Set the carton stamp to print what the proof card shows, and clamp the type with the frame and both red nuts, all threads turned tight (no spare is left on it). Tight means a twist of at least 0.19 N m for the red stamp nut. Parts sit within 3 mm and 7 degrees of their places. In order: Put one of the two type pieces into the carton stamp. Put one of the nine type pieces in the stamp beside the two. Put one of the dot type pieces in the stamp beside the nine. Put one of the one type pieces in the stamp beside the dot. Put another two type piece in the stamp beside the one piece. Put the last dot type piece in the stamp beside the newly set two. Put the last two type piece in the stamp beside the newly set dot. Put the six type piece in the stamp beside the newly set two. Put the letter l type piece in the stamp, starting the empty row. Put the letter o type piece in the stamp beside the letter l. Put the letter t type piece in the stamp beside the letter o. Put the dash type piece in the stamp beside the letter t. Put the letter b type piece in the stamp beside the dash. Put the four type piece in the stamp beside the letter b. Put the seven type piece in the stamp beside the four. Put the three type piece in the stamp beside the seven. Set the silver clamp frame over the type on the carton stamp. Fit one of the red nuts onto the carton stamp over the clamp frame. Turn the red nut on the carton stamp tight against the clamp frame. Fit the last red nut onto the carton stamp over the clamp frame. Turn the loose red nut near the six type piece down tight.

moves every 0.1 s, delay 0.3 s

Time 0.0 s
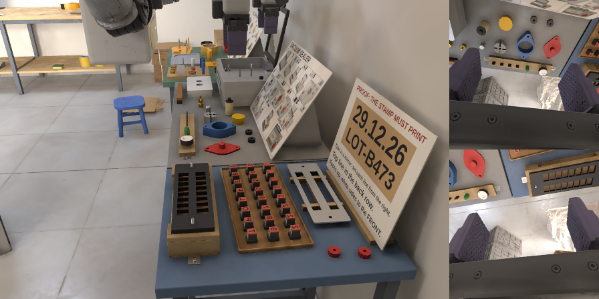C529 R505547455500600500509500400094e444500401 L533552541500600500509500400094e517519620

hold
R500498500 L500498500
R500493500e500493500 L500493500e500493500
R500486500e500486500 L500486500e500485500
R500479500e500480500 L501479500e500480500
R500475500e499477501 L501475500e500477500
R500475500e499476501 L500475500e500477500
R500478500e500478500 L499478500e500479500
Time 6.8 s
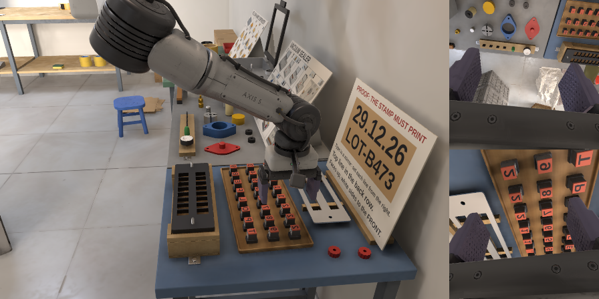C529 R533613405500600500401500487094e465524388 L534518518500600500503500400094e523484598

R511529486500501500460
R506527492
R502518497500500499460
R500507499500500499460
R500500499499500500460
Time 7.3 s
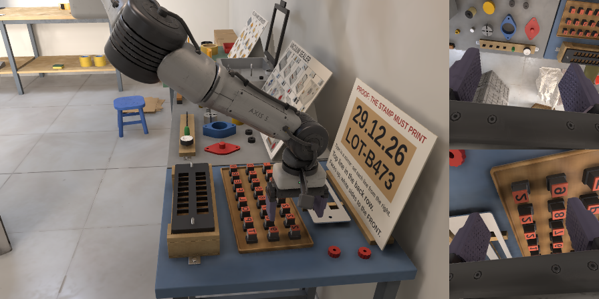C529 R537622401500600500401500488087e469529391 L534518518500600500503500400094e523484598

R500499499
R500499500500500500500
R500500500
hold
hold
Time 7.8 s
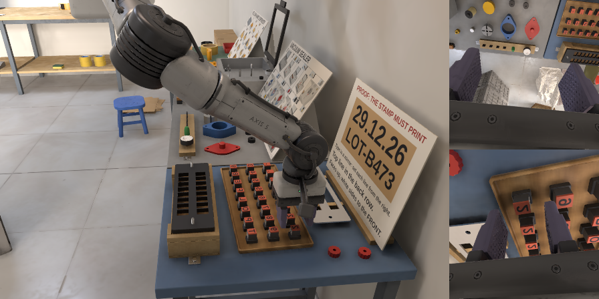C529 R537625400500600500401500488042e470532393 L534518518500600500503500400094e523484598

hold
R500510501
R501518501
R500515502
R500505500
hold
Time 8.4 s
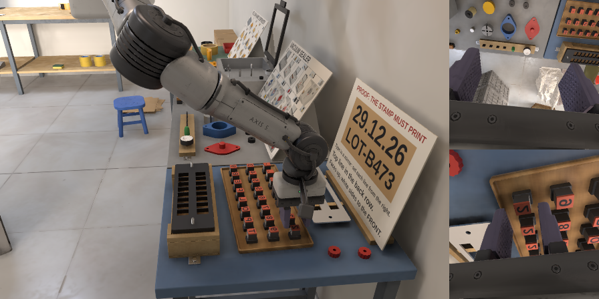C529 R537627400500600500401500488034e471533393 L534518518500600500503500400094e523484598

hold
R500500501500500500467
R500500501
hold
hold
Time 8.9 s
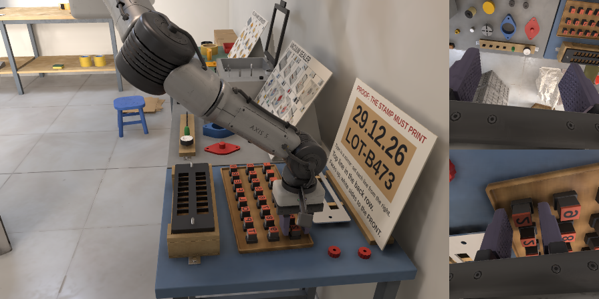C529 R537631400500600500401500488034e472535395 L534518518500600500503500400094e523484598

hold
hold
hold
hold
R500497500
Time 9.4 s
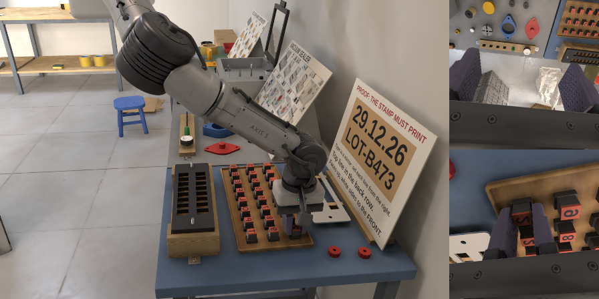C529 R537631400500600500401500488018e472535395 L534518518500600500503500400094e523484598

R500482500
R498467500
R485461500
R468464502
R455472503500501500500
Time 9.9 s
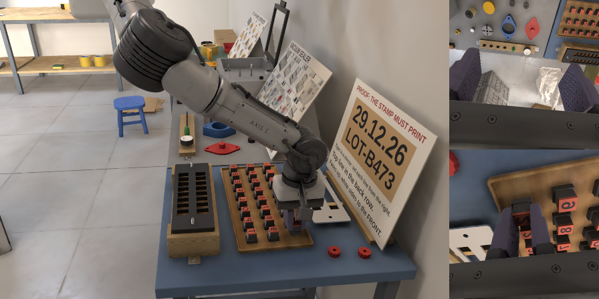C529 R537626401500600500401500488017e471533394 L534518518500600500503500400094e523484598

R449480504
R447485505501501501500
R446489505501501501500
R445493505
R445496505500501500500
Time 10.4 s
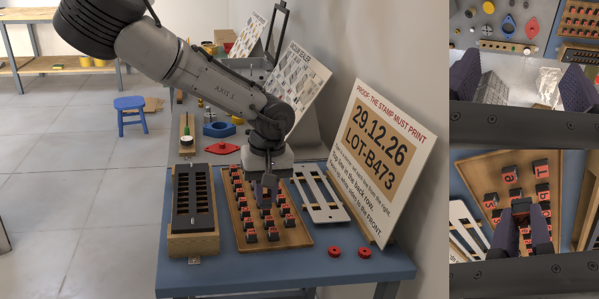C529 R518610402501600499401501489017e456518383 L534518518500600500503500400094e523484598

R453500504
R465505503501501501500
R481512501501501501500
R494517499
R500513499
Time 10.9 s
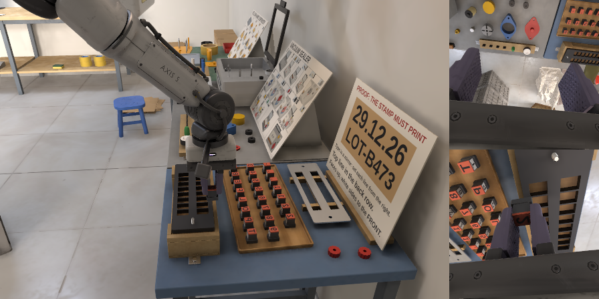C529 R491608404501600500400500490017e442502378 L533518518500600500503500400094e523484598

hold
hold
hold
R499504500
R498509500
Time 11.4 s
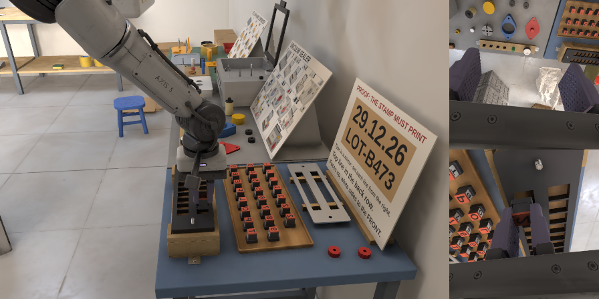C529 R488613404500600500400500491017e442504378 L534518518500600500503500400094e523484598

R498513500
R499513500
R500509500
hold
hold
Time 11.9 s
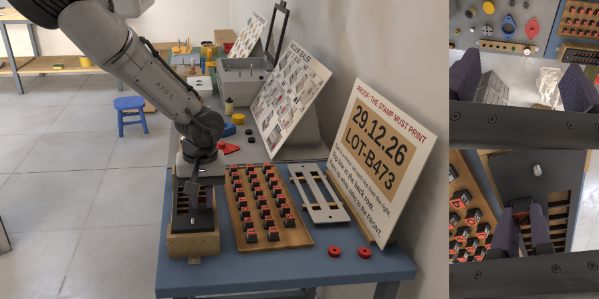C529 R488617404500600500400500491017e443506379 L534518518500600500503500400094e523484598

hold
R500501500500500500516
hold
hold
hold
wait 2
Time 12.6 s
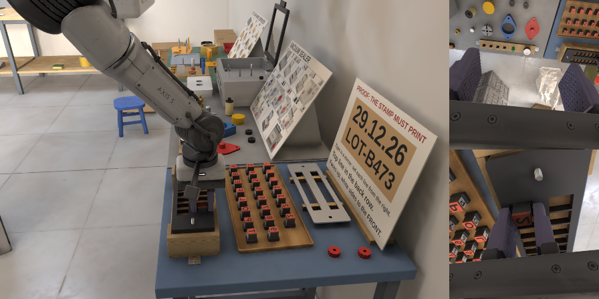C529 R488618404500600500400500491028e443508379 L534518518500600500503500400094e523484598

R500497500
R500487500
R504478499
R521482496
R541493494500499500500
R553503494
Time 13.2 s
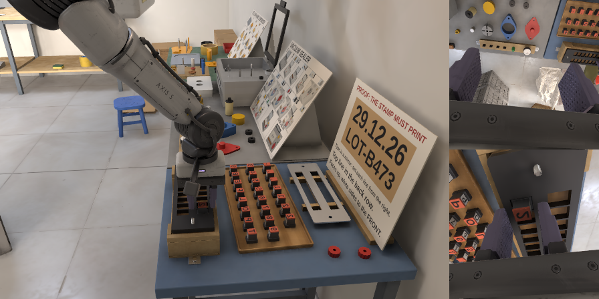C529 R488615404500600500400500491033e443506379 L534518518500600500503500400094e523484598

R555509493500499500500e528527508
R553516493500498500500
R550521493
R538527495
R525528496499499500500
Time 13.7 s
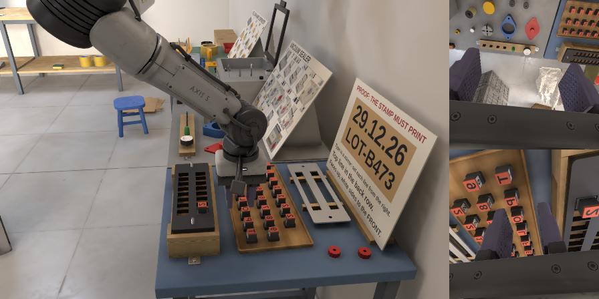C529 R510614400500600500401500490033e450513381 L533518518500600500503500400094e523484598

R512520498
hold
hold
R499500499
hold
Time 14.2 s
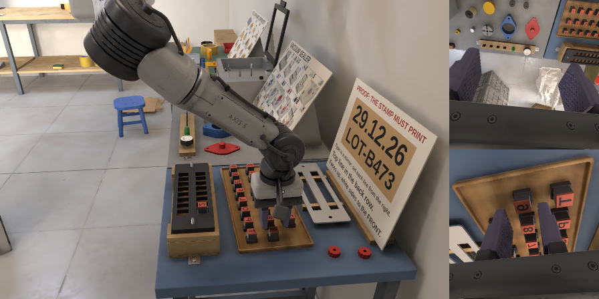C529 R525625399499600500401499488033e463527388 L534518518500600500503500400094e523484598

hold
R500510500
R500518500
R500515501
R500505501
hold
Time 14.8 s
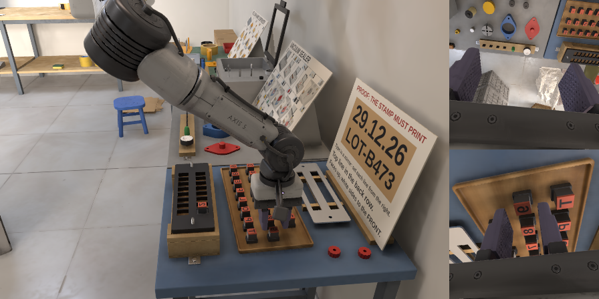C529 R525627398500600500401500488033e464528388 L534518518500600500503500400094e523484598

hold
R500500500500500500467
hold
R500500500
hold
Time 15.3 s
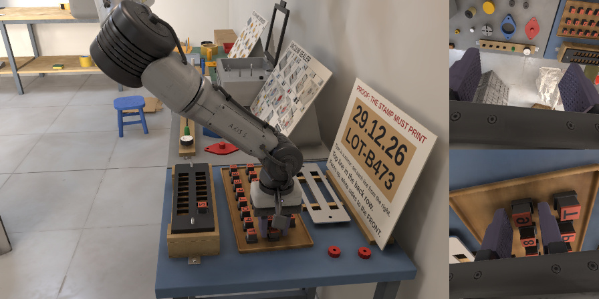C529 R525630398500600500401500488033e464530389 L534518518500600500503500400094e523484598

hold
hold
R500497500
R500483500
R498467501
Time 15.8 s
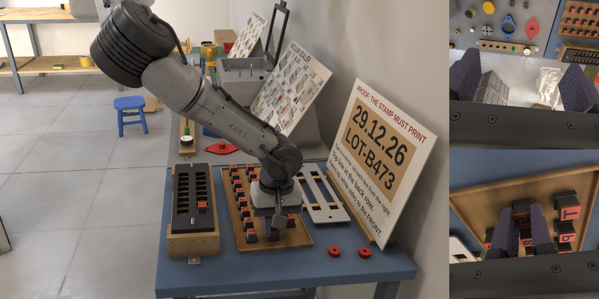C529 R525630399500600500401500488017e464530389 L534518518500600500503500400094e523484598

R484460504
R468462508501501500500
R454471512501502500500
R449479515
R446487516500501501500
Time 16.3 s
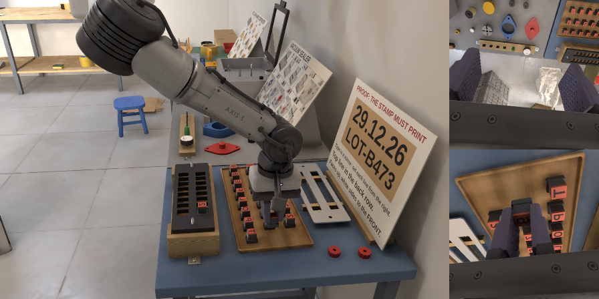C529 R523619399500600499401500488017e460523385 L534518518500600500503500400094e523484598

R446492516500501501500
R453499513501502500500
R463505510
R480512505
R493517502
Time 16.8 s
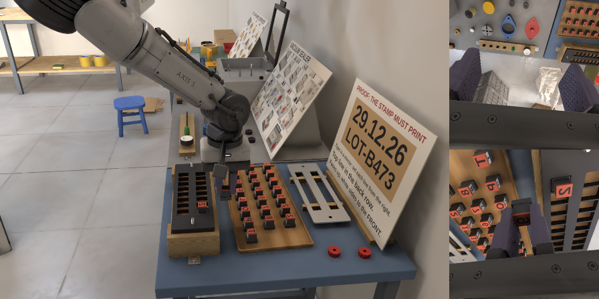C529 R497609406500600499401500490017e444506379 L534518518500600500503500400094e523484598

R500513500
hold
hold
hold
R501502499
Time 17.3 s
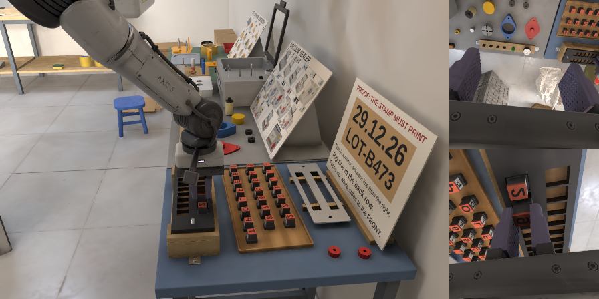C529 R487614409500600501400500491017e443506379 L534518518500600500503500400094e523484598

R501504499
R500509500
R500511500
R500508500
hold
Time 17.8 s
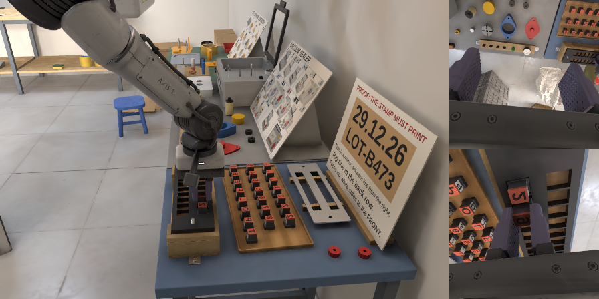C529 R487615409500600500400500491017e443506379 L534518518500600500503500400094e523484598

hold
R499501500500500500516
hold
hold
hold
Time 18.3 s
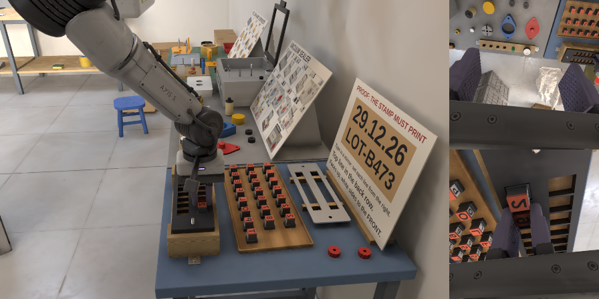C529 R487618409500600500400500491017e444509379 L534518518500600500503500400094e523484598

hold
hold
R500498500
R500488500
R503478502
R516481512
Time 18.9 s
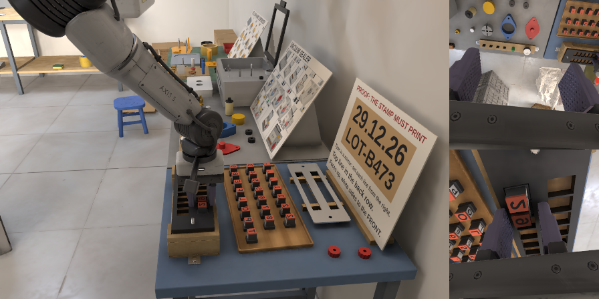C529 R487618409500600500400500491033e444509379 L534518518500600500503500400094e523484598

R530491525500499500500
R538499534
R540502536e529528509
R540504535
R540506533500499500500
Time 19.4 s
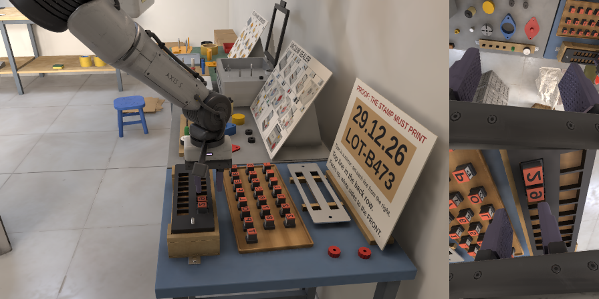C529 R493611414500600500400500491033e445508379 L533518518500600500503500400094e523484598

R539509534
R539512534500499500500
R538515533
R536519531500499499500
R528523525
